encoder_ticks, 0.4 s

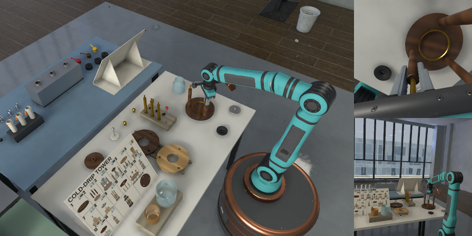R joints 4 -8 118 0 70 124, 556 -37 145, 0 0 -100, 79 -61 0, 21. Base. Camera 39 1045 1340, 37 -55 -75, -82 -58 2
2096,1959,3389,2048,2842,3454,21,0,0,2048

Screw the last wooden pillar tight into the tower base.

2096,1959,3389,2047,2842,3899,10,0,0,2048
